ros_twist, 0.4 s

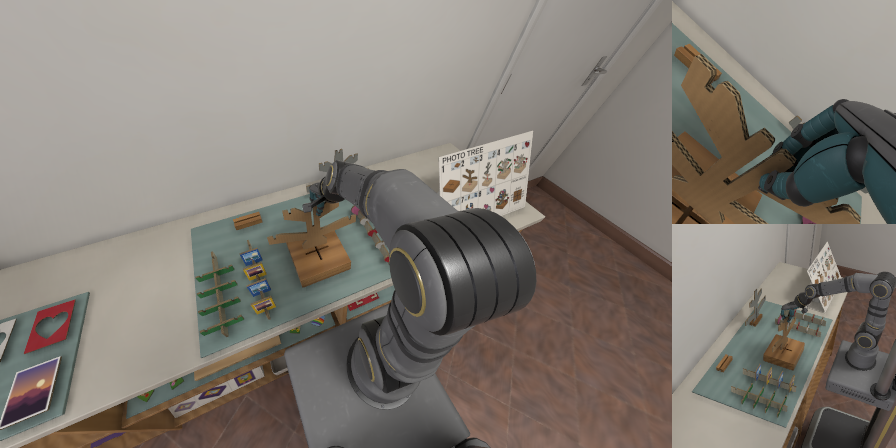R 450 -5 243, 1 9 -100, 100 0 1, 2, tips 13 32 105, 18 47 105, 3 46 106. Base. Head -23 51. Camera 9 129 745, 58 -25 -78, -39 -92 0

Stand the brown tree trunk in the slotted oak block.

twist: {linear: {x: -0.003, y: -0.001, z: -0.017}, angular: {x: 0.00, y: 0.00, z: 0.00}}
gripper: {position: 0.000}
thumb: {thumb_x: 0.000, thumb_y: 0.000, thumb_z: 0.000}
index: {index_x: 0.000, index_y: 0.000, index_z: 0.000}
middle: {middle_x: 0.000, middle_y: 0.000, middle_z: 0.000}
cmd_vel: {linear: {x: 0.000, y: 0.000}, angular: {z: 0.000}}
head: {pan: 0.00, tilt: 0.00}
